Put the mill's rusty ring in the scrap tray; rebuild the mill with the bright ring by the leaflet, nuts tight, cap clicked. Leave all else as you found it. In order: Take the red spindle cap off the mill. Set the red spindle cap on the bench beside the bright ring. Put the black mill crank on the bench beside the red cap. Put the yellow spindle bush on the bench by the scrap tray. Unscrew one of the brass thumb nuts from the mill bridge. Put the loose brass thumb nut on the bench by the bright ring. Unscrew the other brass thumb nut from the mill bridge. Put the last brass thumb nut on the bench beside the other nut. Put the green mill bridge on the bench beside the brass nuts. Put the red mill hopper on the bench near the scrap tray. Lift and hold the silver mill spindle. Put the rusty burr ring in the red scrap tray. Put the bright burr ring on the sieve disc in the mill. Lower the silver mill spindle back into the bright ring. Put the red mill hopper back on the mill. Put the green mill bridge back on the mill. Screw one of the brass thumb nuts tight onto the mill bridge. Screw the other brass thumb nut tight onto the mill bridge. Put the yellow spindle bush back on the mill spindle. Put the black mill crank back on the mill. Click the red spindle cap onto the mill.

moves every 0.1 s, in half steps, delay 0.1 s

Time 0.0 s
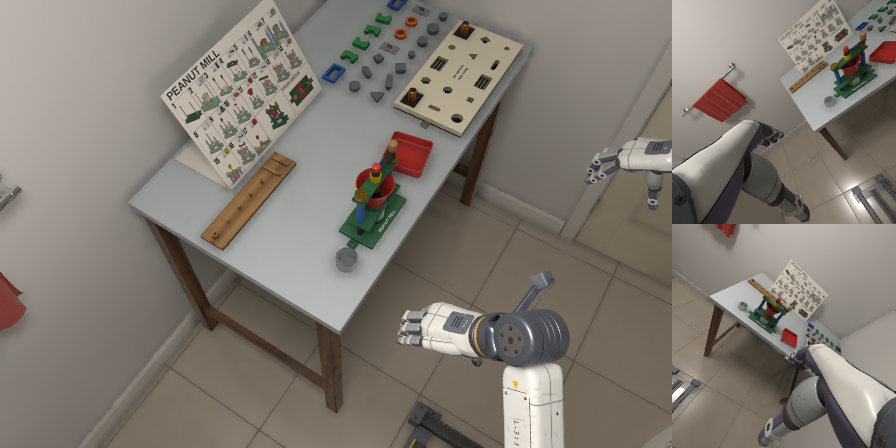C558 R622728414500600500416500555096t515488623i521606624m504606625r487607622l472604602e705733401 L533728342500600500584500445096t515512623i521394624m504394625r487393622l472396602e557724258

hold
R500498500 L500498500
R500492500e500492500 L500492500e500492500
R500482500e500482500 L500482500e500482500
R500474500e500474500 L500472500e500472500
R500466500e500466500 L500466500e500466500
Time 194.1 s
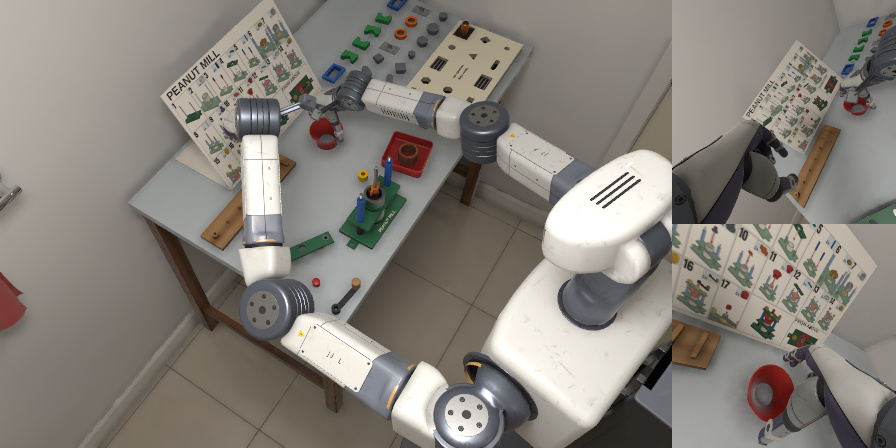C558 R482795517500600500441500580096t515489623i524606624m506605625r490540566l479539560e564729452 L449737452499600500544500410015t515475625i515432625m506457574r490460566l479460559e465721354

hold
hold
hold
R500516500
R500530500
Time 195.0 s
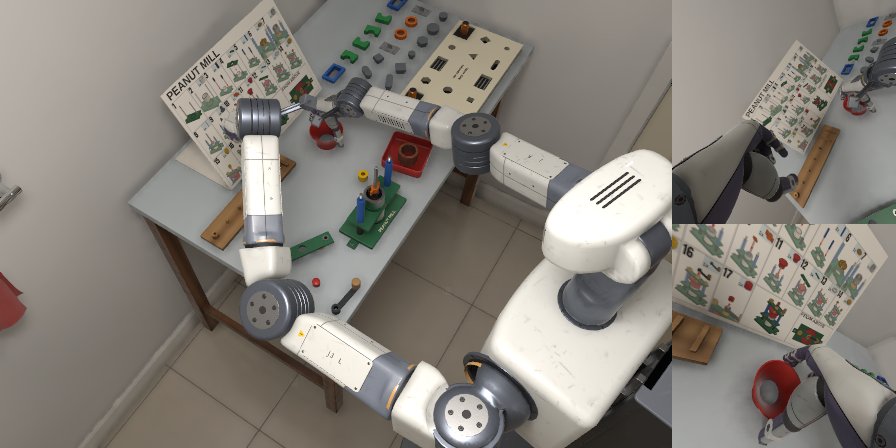C558 R482801517500600499441500580096t515489623i524606624m506605625r490540566l479539560e558733446 L449737452499600500544500410015t515475625i515432625m506457574r490460566l479460559e466721354

R500500500
Rt500510501i500492501m500494500
Rt500516501i500485501m500488500
Ri500486501m500488500
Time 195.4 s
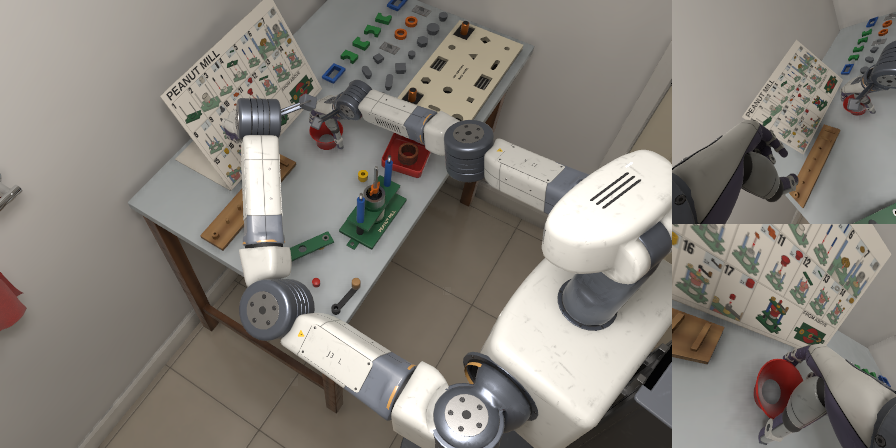C558 R482802517500600500441500580096t515492624i524603625m506604625r490540566l479539560e556733444 L449737452499600500544500410015t515475625i515432625m506457574r490460566l479460559e466721354

Rt500499500i500501500m500489500
Rt500504501i499499501m500502500r500500499
Rt501510501i499495501m500502500r500500497l500500498
Rt501516501i499492501m500501500l501500497
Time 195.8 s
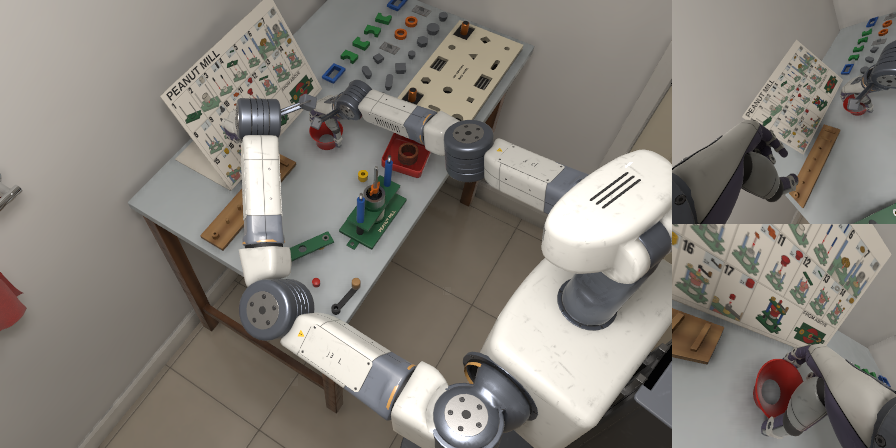C558 R482802517500600500441500580082t515498624i524597625m506592626r490540566l479539560e556733444 L449737452499600500544500410015t515475625i515432625m506457574r490460566l479460559e465721354

Rt501513501m500497500r500500497
Rt500513501i499489501m500495500r500500497l501501497
Ri499488501r500500497
Rr500500497l500500498
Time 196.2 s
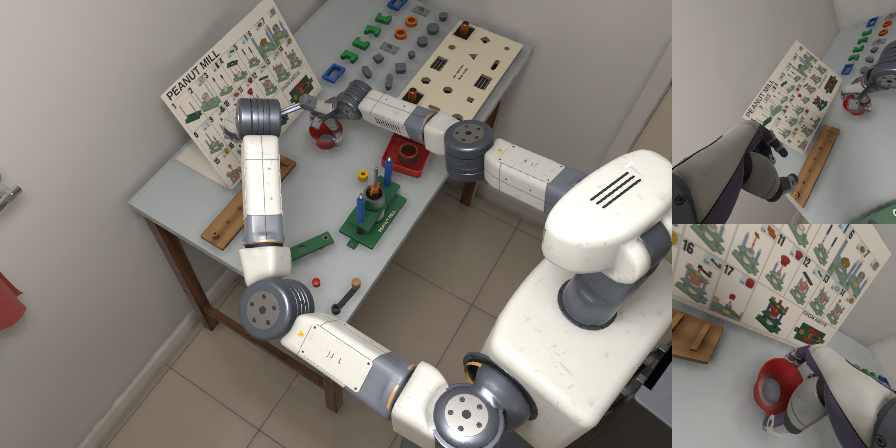C558 R482802517500600500441500580078t515502625i524597625m506593626r490540562l479539556e556733444 L449737452499600500544500410015t515475625i515432625m506457574r490460566l479460559e465721354

Rt501514501i499490501m500498500r500501497l500500498
R500488500500498500500e523492525
R500470498r500501497l500501498e547480551
R506452493500496500500
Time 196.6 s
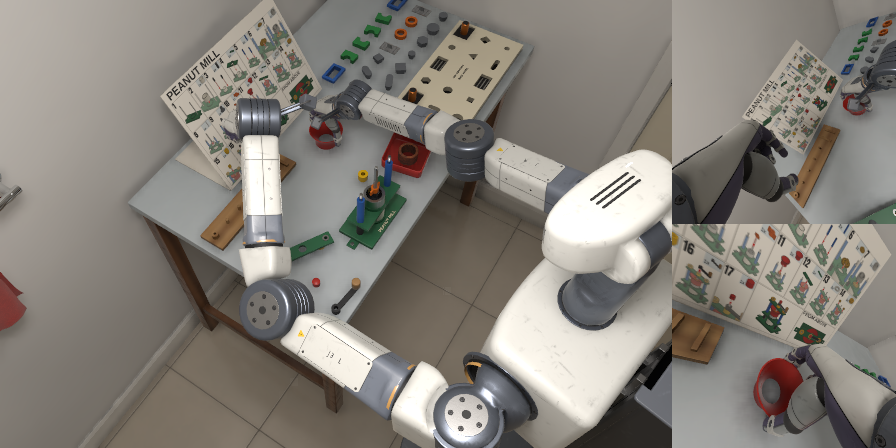C558 R482802517500600500440500580078t515501625i524596625m506592626r490541559l479539553e557733445 L449737452499600500544500410015t515475625i515432625m506457574r490460566l479460559e466721354

R510442480500494500500
R514434470500492500500t502513500r500501499l500501499 L500498500
R520426455498490500500
R526420442498488500500
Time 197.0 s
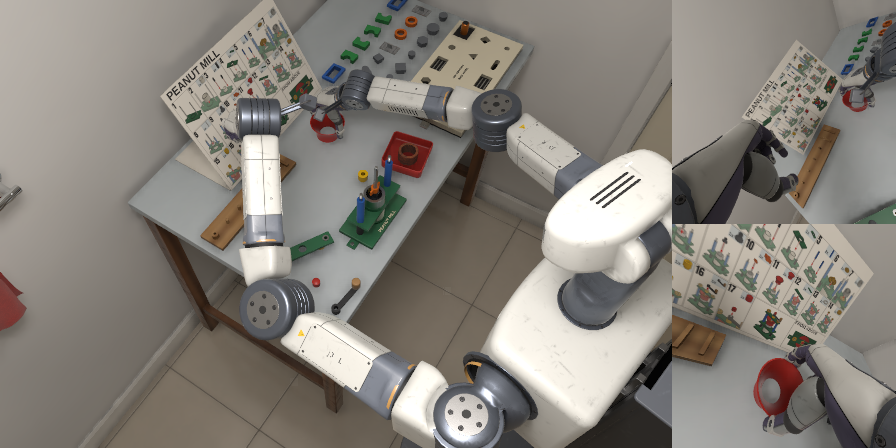C558 R484790514500600501437500578078t515501625i524596625m506592626r490541557l478541552e572725458 L449737452499600500544500410015t515475625i515432625m506457574r490460566l479460559e466721354

R530418433500488500500m500497500r499501499l500501499
R533422429498488500500e572448527
R534424425498486500500e565448520
R535428421498486500500
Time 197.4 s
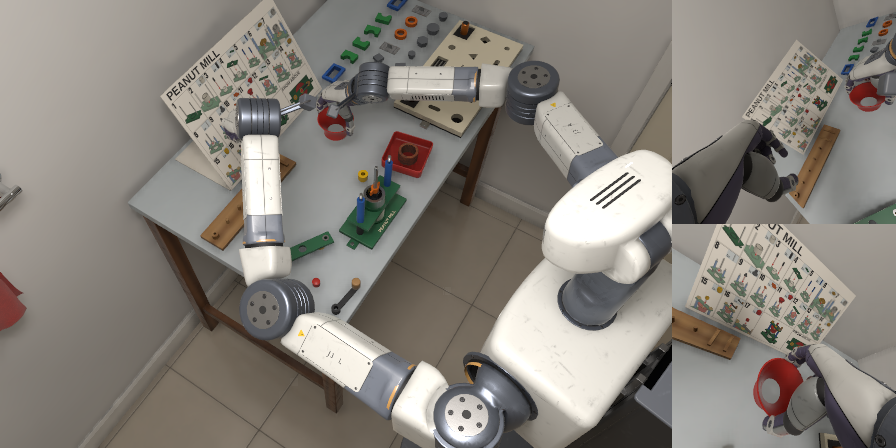C558 R490774501500600501431500573077t515502624i524596625m506592626r490543556l478542551e588714466 L449737452499600500544500410015t515475625i515432625m506457574r490460566l479460559e466721354

R535430420498488500500
R535434420498488500500
R538436418498486500500
R538440414498486498500
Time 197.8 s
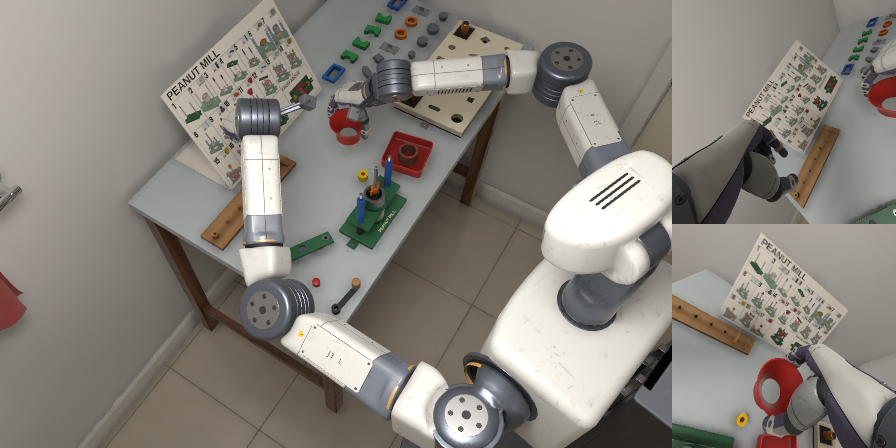C558 R498760485500600500425500567077t515502624i524596625m506592626r490543556l478542551e600706468 L449737452499600500544500410015t515475625i515432625m506457574r490460566l479460559e466721354

R539446412498488498500e539466500
R539452410498488500500
R538470416498488500500
R532488427498488500500
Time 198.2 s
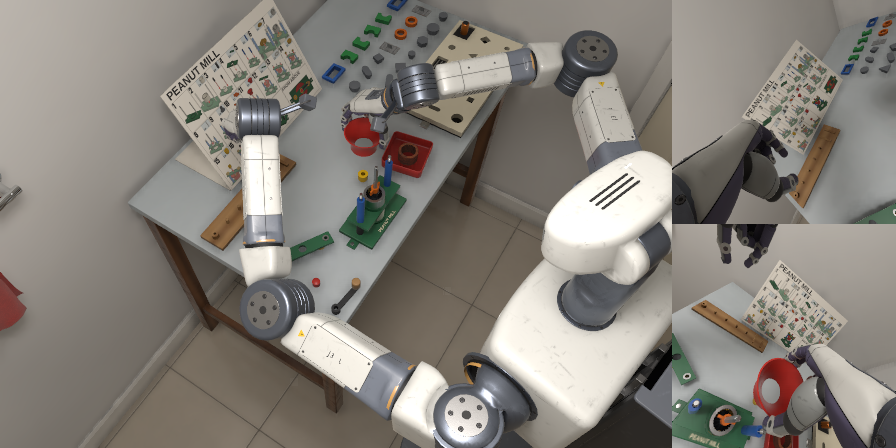C558 R506749467500600500420500560077t515502624i524596625m506592626r490543556l478542551e609700469 L449737452499600500544500410015t515475625i515432625m506457574r490460566l479460559e466721354

R522518452
R509540475500496498500
R502558492
R498566498498498500500e499526504
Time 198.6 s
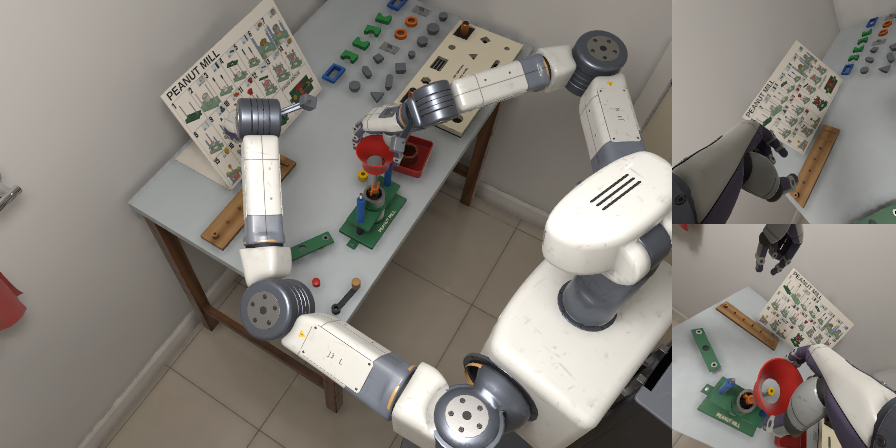C558 R512751456500600500417500556077t515502624i524596625m506592626r490543556l478542551e612702469 L449737452499600500544500410015t515475625i515432625m506457574r490460566l479460559e466721354

R500566500e496522501
R500564500
R500552500
R500532500
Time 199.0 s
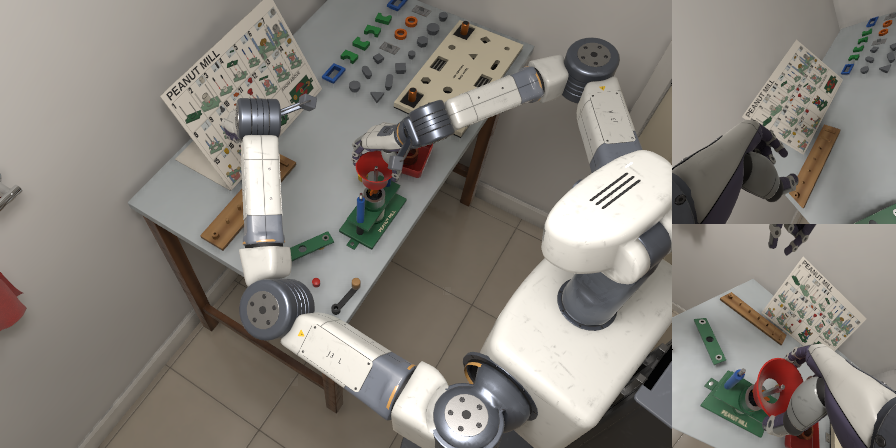C558 R512764456500600500416501555077t515502624i524596625m506592626r490543556l478542551e611707469 L449737452499600500544500410015t515475625i515432625m506457574r490460566l479460559e466721354

R500516500
Rt500513501i500490501
hold
hold
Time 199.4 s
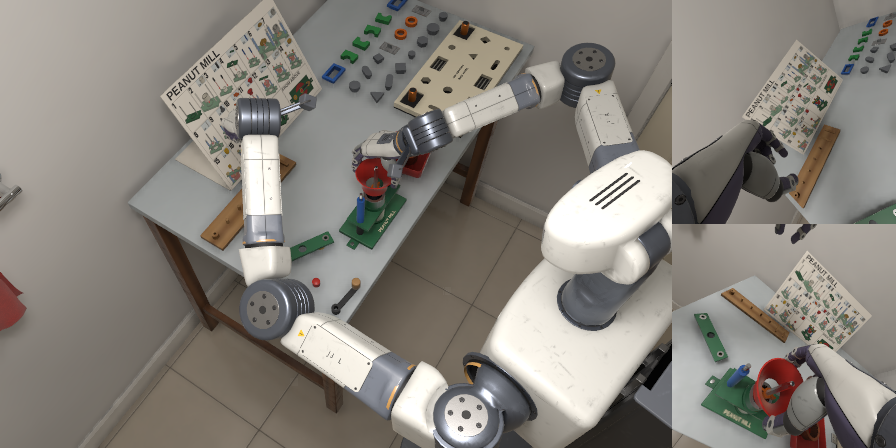C558 R511769456500600499416501555077t515502624i524596625m506592626r490543556l478542551e611709469 L449737452499600500544500410015t515475625i515432625m506457574r490460566l479460559e466721354

R500500500502500498500
R500504500505500497500
R500510500507500497500
R500512498
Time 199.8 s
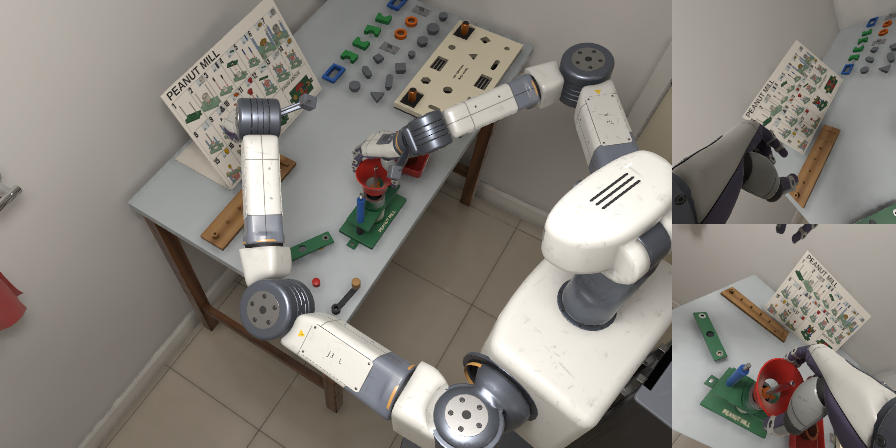C558 R512769456501600501416500555077t514501624i525595625m506592626r490543556l478542551e610709469 L449737452499600500544500410015t515475625i515432625m506457574r490460566l479460559e466721354

R500512500
R500512500
R500512500
R500510500
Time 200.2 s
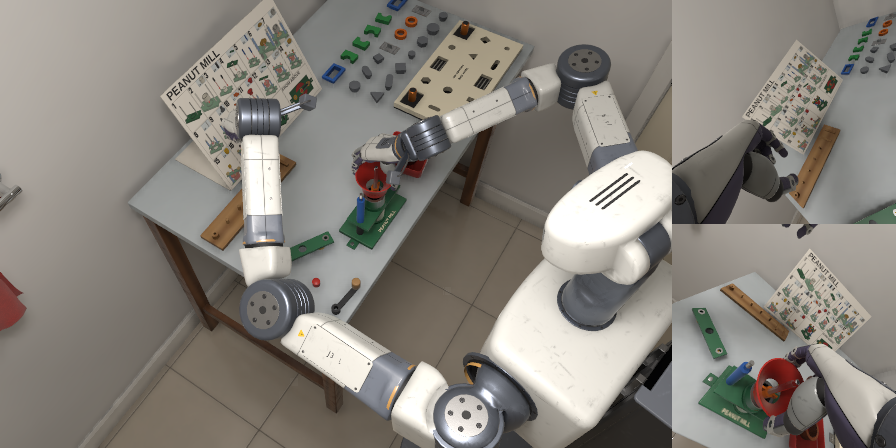C558 R511772456502600503416500555077t514501624i525595625m506592626r490543556l478542551e609710469 L449737452499600500544500410015t515475625i515432625m506457574r490460566l479460559e466721354

R500510500t502513501
R500512500
R500512500
R500512500
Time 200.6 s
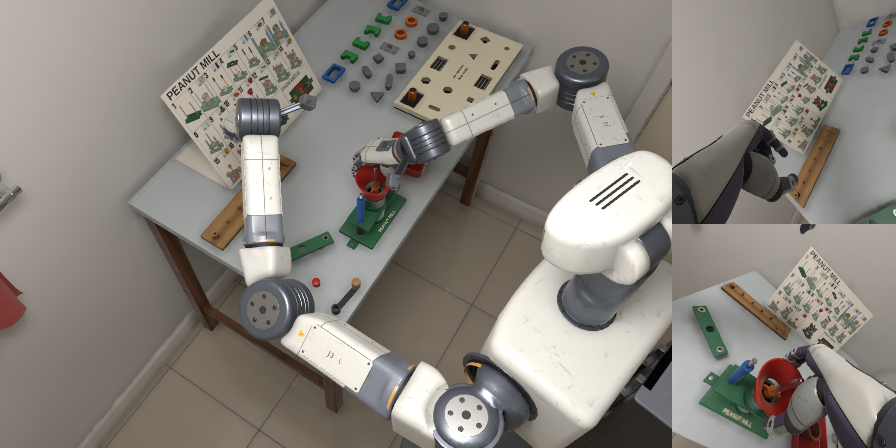C558 R511774456502600503416500555077t515501624i525595625m506592626r490543556l478542551e609712469 L449737452499600500544500410015t515475625i515432625m506457574r490460566l479460559e466721354

R500510500
R500510500
R500510500
R500512500
